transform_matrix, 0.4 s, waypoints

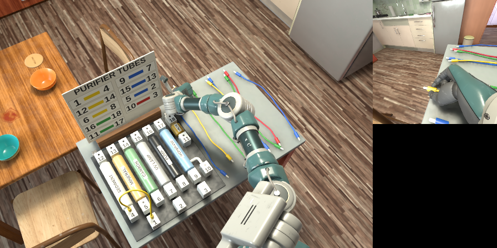R 628 -591 814, 57 -30 -77, -47 -88 0, 2, tips 15 34 124, 16 58 125, 6 44 67, -10 41 59, -21 40 54. Base. Camera 132 190 2092, 25 -43 -87, -87 -49 -1
matrix: 0.675 -0.471 0.567 0.628 -0.362 -0.882 -0.301 -0.591 0.642 -0.002 -0.766 0.814; gripper: 0.002; thumb: 0.015 0.034 0.124; index: 0.016 0.058 0.125; middle: 0.006 0.044 0.067; ring: -0.010 0.041 0.059; little: -0.021 0.040 0.054
base: 0.000 0.000 0.000

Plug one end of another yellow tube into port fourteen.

matrix: 0.674 -0.469 0.571 0.635 -0.357 -0.883 -0.303 -0.595 0.647 0.000 -0.763 0.814; gripper: 0.000; thumb: 0.015 0.036 0.124; index: 0.016 0.056 0.125; middle: 0.006 0.043 0.068; ring: -0.010 0.042 0.059
base: 0.000 0.000 0.001
